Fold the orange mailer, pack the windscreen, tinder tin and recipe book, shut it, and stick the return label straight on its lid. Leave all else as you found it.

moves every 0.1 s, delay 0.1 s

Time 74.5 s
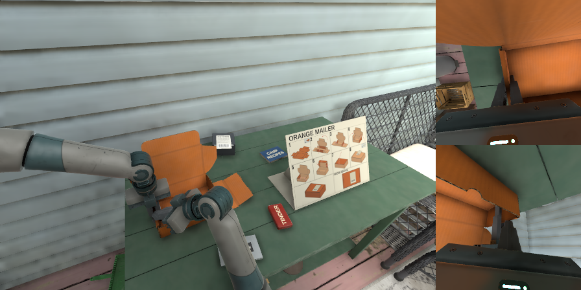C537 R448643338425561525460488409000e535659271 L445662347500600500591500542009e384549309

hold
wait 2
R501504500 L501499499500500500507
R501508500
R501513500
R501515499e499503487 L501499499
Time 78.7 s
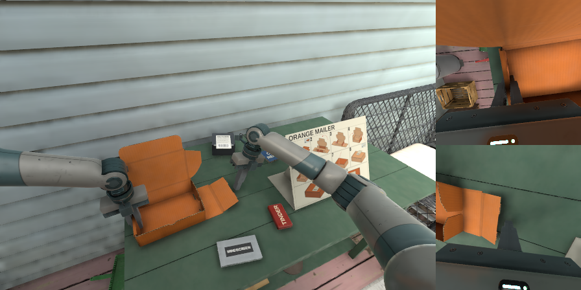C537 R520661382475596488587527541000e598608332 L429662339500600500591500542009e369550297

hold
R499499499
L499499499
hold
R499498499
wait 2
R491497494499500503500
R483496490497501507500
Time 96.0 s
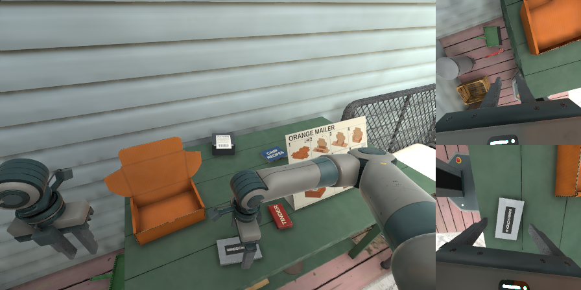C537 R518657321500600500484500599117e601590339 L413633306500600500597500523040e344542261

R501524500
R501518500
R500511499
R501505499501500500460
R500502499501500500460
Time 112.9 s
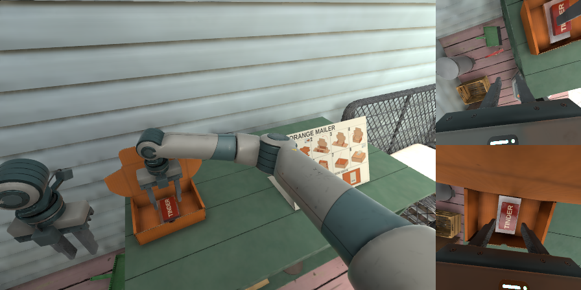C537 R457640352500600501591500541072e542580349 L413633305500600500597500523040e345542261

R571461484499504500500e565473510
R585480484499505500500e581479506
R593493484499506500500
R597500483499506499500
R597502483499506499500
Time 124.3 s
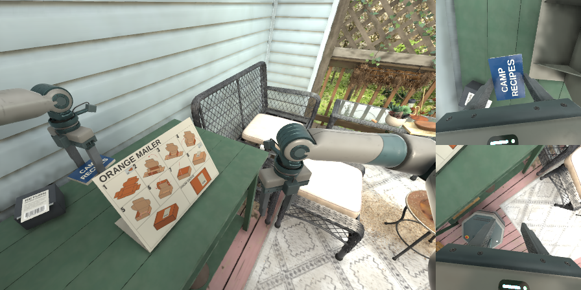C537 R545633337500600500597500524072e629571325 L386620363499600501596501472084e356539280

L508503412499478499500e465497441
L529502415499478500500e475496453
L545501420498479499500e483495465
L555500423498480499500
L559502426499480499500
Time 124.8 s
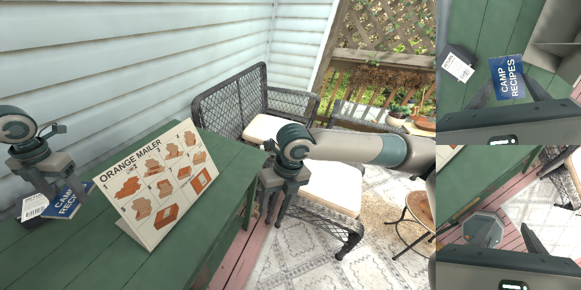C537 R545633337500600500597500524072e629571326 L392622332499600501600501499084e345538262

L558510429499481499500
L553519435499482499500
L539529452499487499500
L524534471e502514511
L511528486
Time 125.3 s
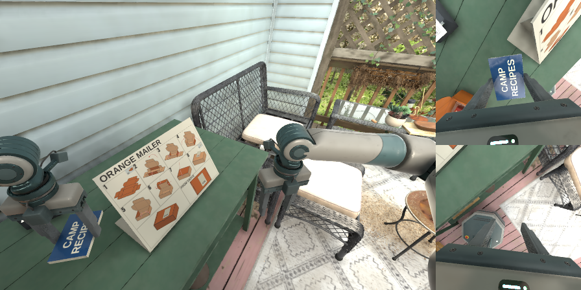C537 R545633337500600500597500524072e628571326 L411627309499600500598501522084e344540261

hold
hold
hold
hold
hold
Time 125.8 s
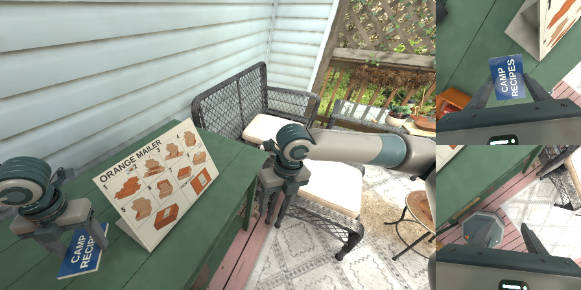C537 R545633337500600500597500524072e629571326 L413633307500600500597500523084e345542262

hold
B499502505
B496506515
B492510528
B489514539
B486518549
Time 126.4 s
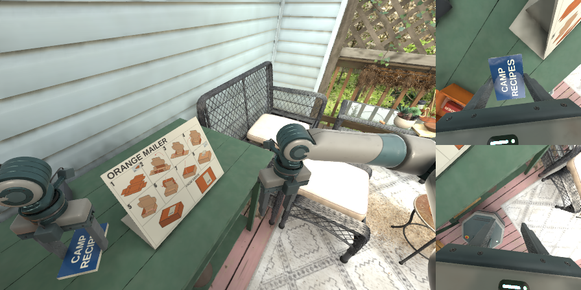C537 R545633337500600500597500524072e625571326 L412633306500600499597501523084e342542258

B484522558
B481525567
B479527574
B478528579
B477529582
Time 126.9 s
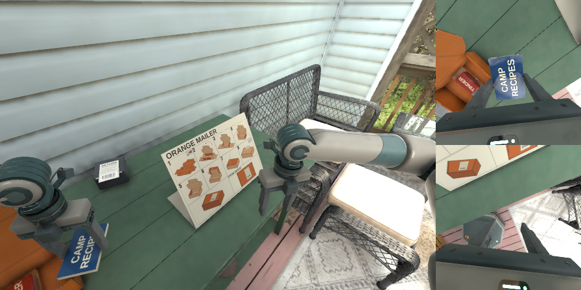C537 R545633337500600500597500524072e624571327 L413633307500600500597500523084e342542255

B476530584
B475530584
B476529582
B477528579
B479527574
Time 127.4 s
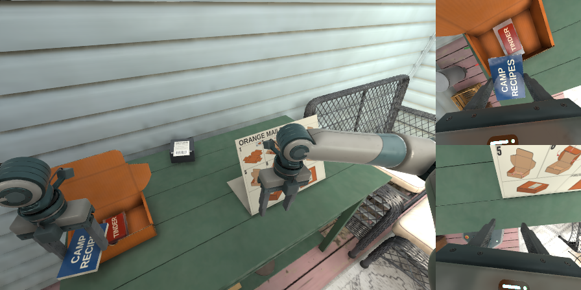C537 R545633337501600500597499524072e625571328 L413633307500600500597500523084e343542256

B481525568
B484522560
B487518550
B489514540
B492510529
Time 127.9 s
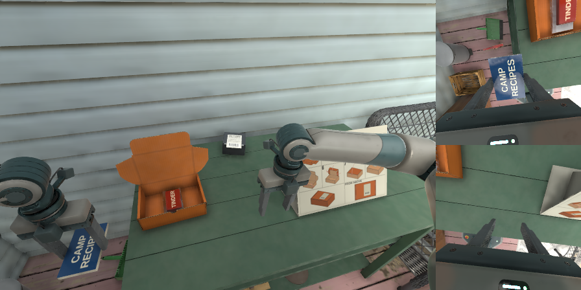C537 R545633338501600500597499524072e627571327 L413633307500600500597500523084e344542260

B495506517
hold
hold
hold
hold
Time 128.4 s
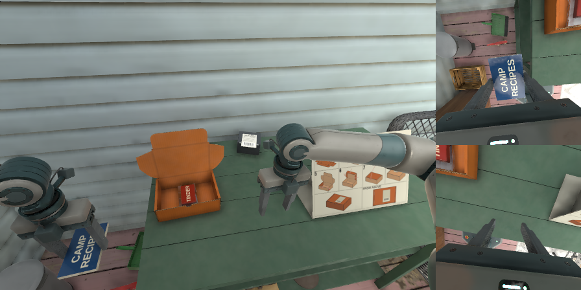C537 R545633338500600500597500524072e628571326 L413633307500600500597500523084e345542262

hold
hold
hold
hold
L512499511
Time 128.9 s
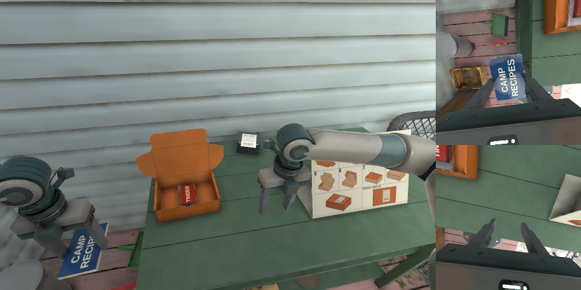C537 R545633337500600500597500524072e629571326 L413633307500600500597500523084e345542262

L524500524
L541501542
L553502555e546495572
L561501564e555496576
L565501567501501500500e562498575
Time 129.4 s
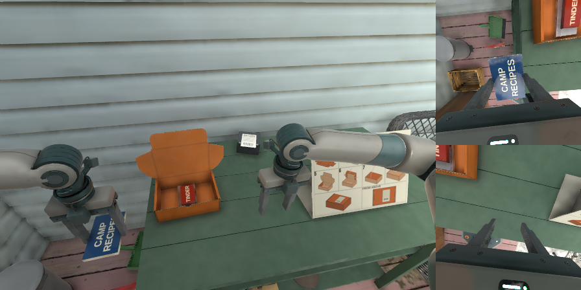C537 R545633337500600500597500524072e628571325 L426634322499600499597501523084e356541282

L566501567e564502569
L566501567e566505563
L566502567e569508558
L566502568e572509553
L566502568
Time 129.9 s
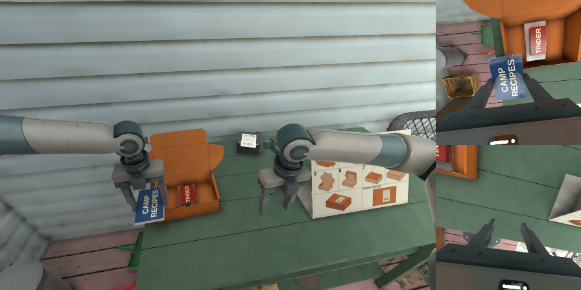C537 R545633337500600500597500524072e628571325 L451635347499600499597501522084e381542306

L564503566
L552508554
L537513538
L520512522502501499500
hold
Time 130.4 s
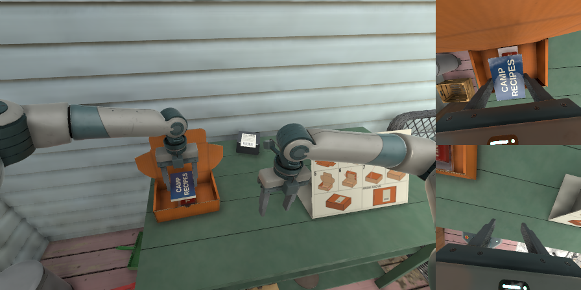C537 R545633337500600500597500524072e628571325 L469638366499600499598501522084e403548318

hold
hold
hold
hold
L498504503
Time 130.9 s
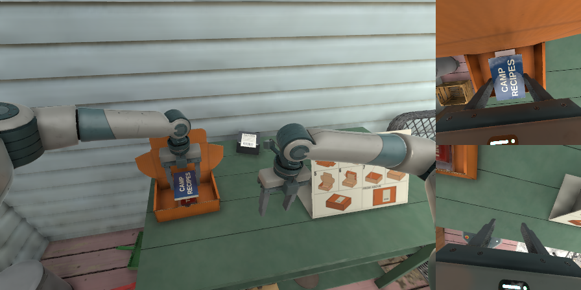C537 R545633337500600500597500524072e628571325 L470639368500600500598500521084e404548318

L497510506500499500500
L496519507
L497526505e508516504
L498531503
L499532501
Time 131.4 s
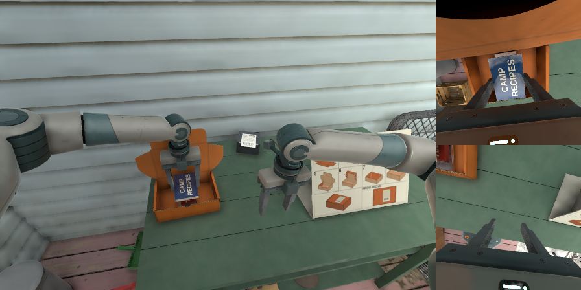C537 R545633337500600500597500524072e628571325 L469646370500600500597500522084e405553319

L499529499
L499523499500500500515
L499514499
hold
hold
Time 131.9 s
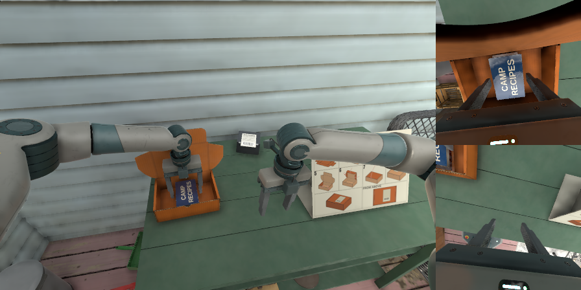C537 R545633337500600500597500524072e628571325 L469655370500600499597500522099e407558320

hold
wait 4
L498499498
hold
hold
hold
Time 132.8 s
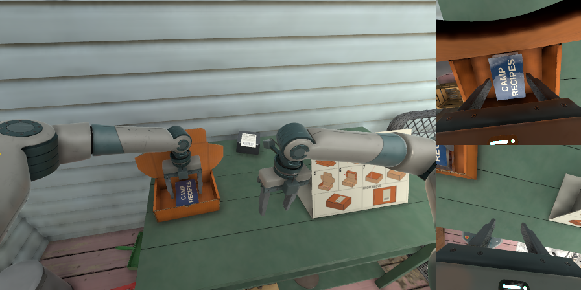C537 R545633337500600500597500524072e628571325 L469655370500600500597500522099e406558320

hold
R491490509500493501494 L500483497
R482481521501485502485 L499466494500499499493
R470468537501474503500 L492446489498496495500e478471491
R462460548502467504491 L481436483494491490482e462469483
R456454555502462504500 L464435478488485482500
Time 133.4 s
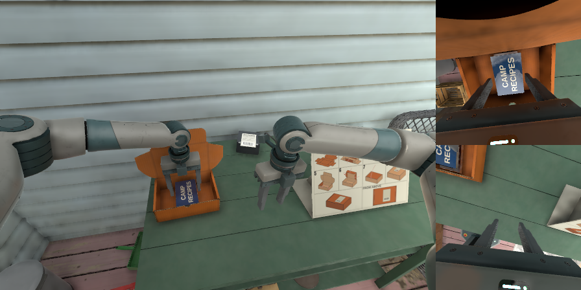C537 R539628344498600500592502539048e622568330 L468646368502600499597498524081e400551317

R453452558502460505492 L451439475483479475487
R452451559503458505500 L441444474480475470500
R452454561503457505496 L436447474479473467487
R454461565503453506500 L435448475478472466500e428521445
R457470569503450506500 L435448477478471465489e436521444
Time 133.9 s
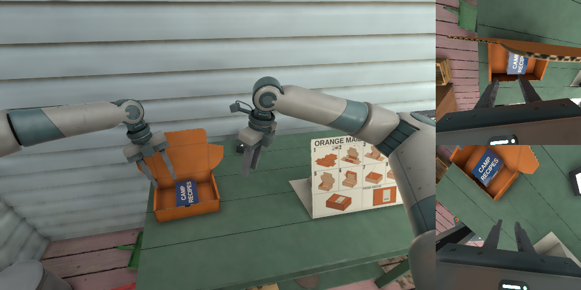C537 R523611366491600500560506580036e605562341 L450624360536592484582477552054e372552300

R460482571503447507500 L440450485477470464500
R464492571504447507500 L447453494476469463497
R469499563504452506500 L462459511474467460500
R476501553504460505500e451495514 L478465531472464457500e491552484
R484502536503472504500 L494473551470462454500e507572496
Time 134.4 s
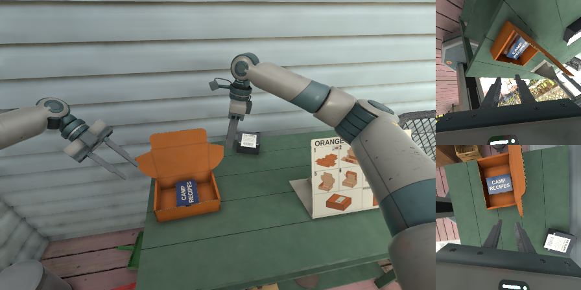C537 R508605392485599493497506600036e585559349 L431607357579559484540469586040e357563284

R493501521 L505479565469460452500e518589501
R498501509502492501500 L509485565472464456500e525591501
L508490556477470464500e525579498
L504494539484479475500e521557498
R501499499501500500500 L501497522491487485500e513534498
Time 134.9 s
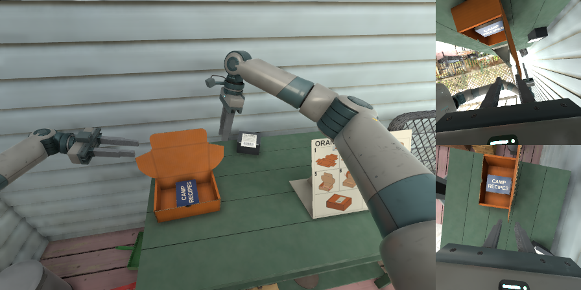C537 R505605399484598492478504597036e580558350 L432599378599508514486495599040e363591283

hold
hold
hold
hold
hold
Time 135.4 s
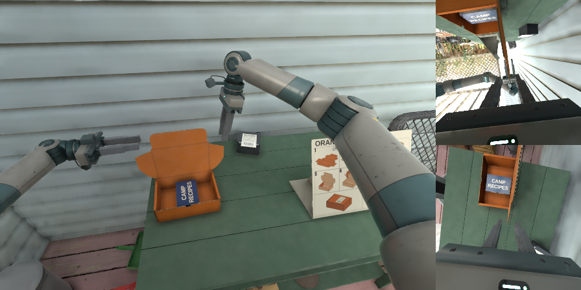C537 R505605399484598493478504597036e580558350 L432599383598500522478503598040e364595282

hold
L502499499
L503499499
hold
hold
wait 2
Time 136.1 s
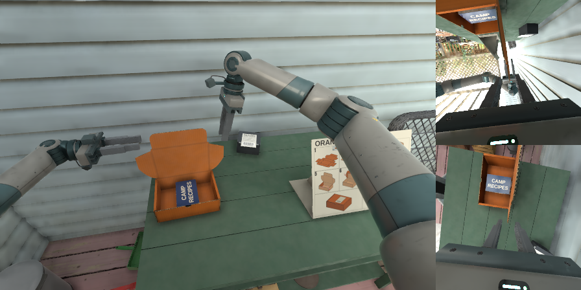C537 R505605399484598493478504597036e580558350 L432599383598500522478503598040e364595282

L514499500501500500496e509509504
L527499501501500500494e515518505
L539499503e522525508
L541499505501499501496e525527510
L532499505
L521499504501499500470
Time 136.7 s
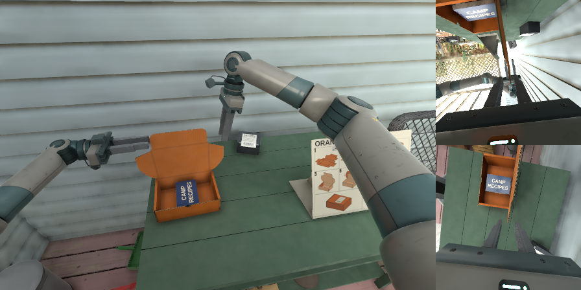C537 R505606399484598493478504597036e580559350 L441600384598500522478502598030e369601283

L511499501
hold
hold
L502498498502500500500
L503499495510500502500
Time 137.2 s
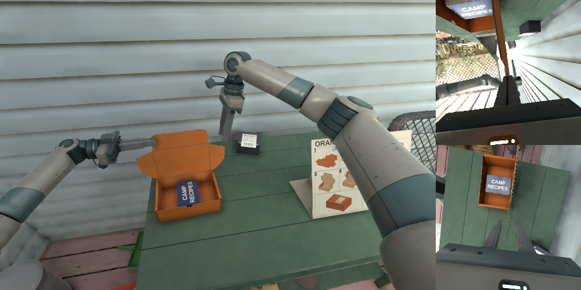C537 R505606399484598493478504597036e580559350 L446600385597500522478501597002e372604285

L504499489522500505500
L505502480540500509500
L506505473556500512500
L507510468569500515500e502533475
L508515466575500517500e505536473
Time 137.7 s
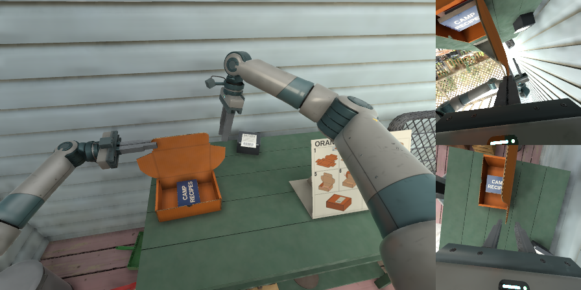C537 R505606399484598493478504597036e580559350 L448600379598500522480461590002e371611279

L508520467578500517500e509538473
L507524470579500518500e515539475
L506527475579501518500e520538480
L505529480579501518500e524536484
L504529486578501518500e526532490
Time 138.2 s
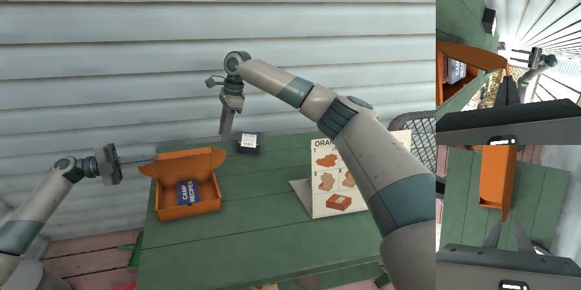C537 R505606399484598493478504597036e580559350 L450608368597500523497401514002e375625269

L502527491577501518500e528528495
L501525497576501517500e528523500
L500522501573500517500
L500517504564500514500
L500511504549500511500
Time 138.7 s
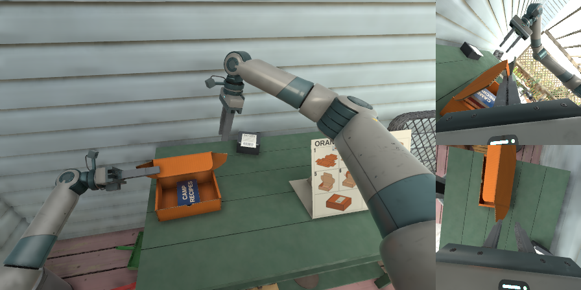C537 R505606399484598493478504597036e580559350 L451618366598500522517435426002e385634267

L500502502517500504500
L501495499485500497500
L501489498465500492500
L501486499457500490500
L500485501457500490500e486486505
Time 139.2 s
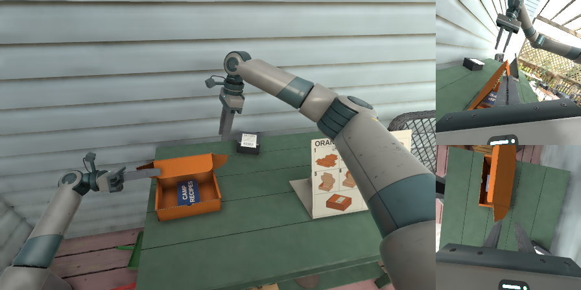C537 R505605399484598493478504597036e580559350 L451619367597500522518440422002e385634268

L500484502458500490500
L499484503459500490500
L499484504459500491500
L499484505459500491500
L498483506459500490500
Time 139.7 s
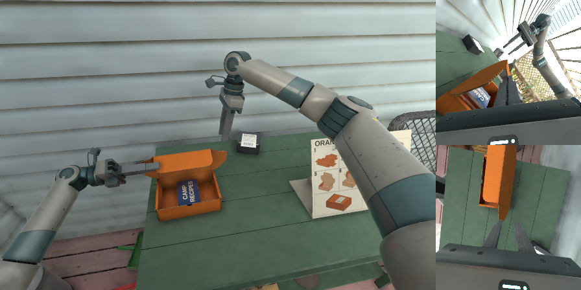C537 R505605399484598493478504597036e580558350 L450613368597500522508406466002e379628270

L498482508456500490500
L498482509455500489524e489479513
L498485508464500491500
L497490504476500494527
L487494499488500497500
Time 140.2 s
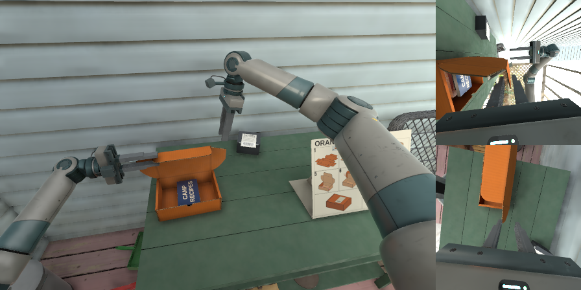C537 R505606399484598493478504597036e580558350 L450607372597500522496402519034e375622273

L473496494495501500500
L457495490503505505500
L449492489511511511500
L455488493520520519500
L468484498526527526503
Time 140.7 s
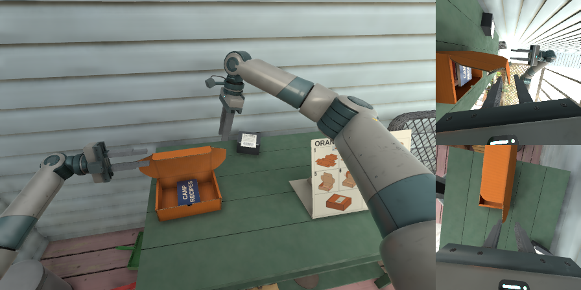C537 R505605399484598493478504597036e580558350 L437606370598505517501402521034e371614275

L480482503531532531500
L486481505533534534500
L489484506534535535500e524417563
L490488507534535536500e522417551
L491494508534535536500e518419540
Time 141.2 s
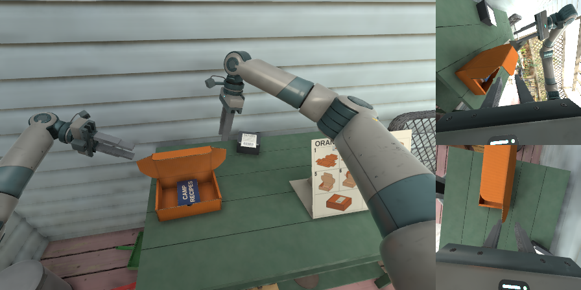C537 R505606399484598493478504597036e580558350 L430601371592537490535409479037e375593294

L491500509534535536500e514429527
L492506510535535536500e508437518
L493510511535535536500
L493512512535535536500
L494513513533534534500
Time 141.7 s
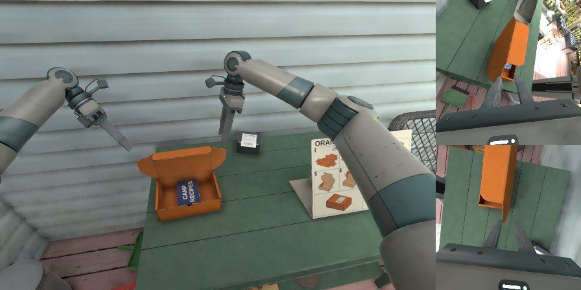C537 R505605399484598493478504597036e580558350 L427602375552584483545456422037e378565304

L496510512529529529500
L498507510523523523500
L499504506515515514500
L499501503508508508500
hold
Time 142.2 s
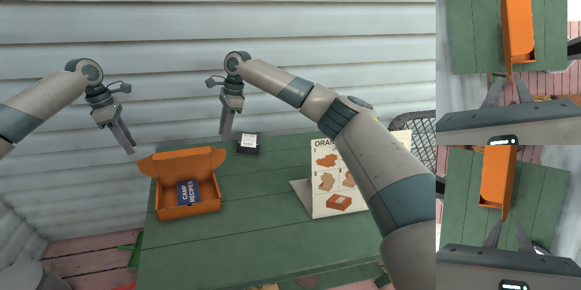C537 R505606399484598493478504597036e580558350 L425605380519598502524497403037e377562304

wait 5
L500499498
hold
hold
R505500489508500502500 L503500492506500501500
R509502480514501503497 L506502485511500502497
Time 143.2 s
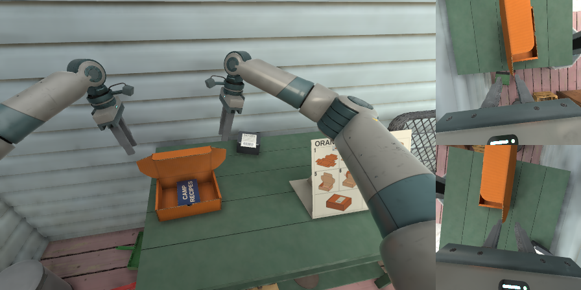C537 R505606399484598493478503597036e581559350 L425605380517599503522499402037e377562303

R510514480515501504500 L507514485512500502500e478514481
R507527486510500503495 L506528490508500501494e486517487
R502541496 L503542498e495523493
R499548503501500501494 L499549504501500500494
R498541504 L499542504
